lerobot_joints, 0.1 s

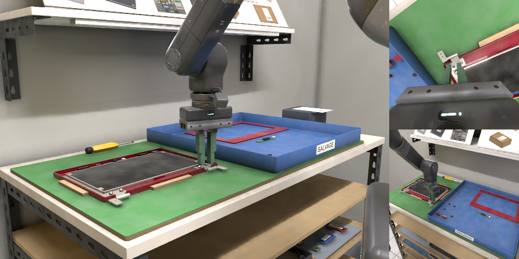R joints 19 49 89 0 41 -158, 505 -224 831, 0 0 -100, 66 75 0, 13. Torso joints 462. Base. Camera 179 532 1064, 42 -89 -20, -91 -42 0
{"j1.pos": 19.2, "j2.pos": 49.4, "j3.pos": 89.5, "j4.pos": 0.1, "j5.pos": 41.2, "j6.pos": -157.9, "grip.pos": 12, "t1.pos": 461.6, "forward.pos": 0.0, "left.pos": 0.0, "turn_left.pos": 0.0}

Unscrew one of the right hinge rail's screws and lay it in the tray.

{"j1.pos": 19.2, "j2.pos": 49.0, "j3.pos": 89.2, "j4.pos": 0.2, "j5.pos": 41.9, "j6.pos": -138.5, "grip.pos": 12, "t1.pos": 461.6, "forward.pos": 0.0, "left.pos": -0.1, "turn_left.pos": 0.0}
